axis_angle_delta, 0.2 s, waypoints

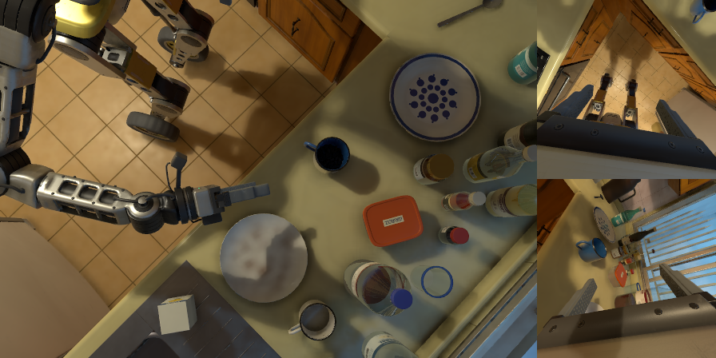R 489 -362 188, 84 52 -19, 25 -6 97, 110. L 341 -14 311, 0 0 -100, 0 -100 0, 110. Camera 534 -433 1046, -3 11 -99, 95 31 0

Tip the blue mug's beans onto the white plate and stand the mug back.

right position: 2.2 1.5 -1.2; rotation: 0.84 -0.08 -0.54 22.1
left position: 0.0 0.0 0.0
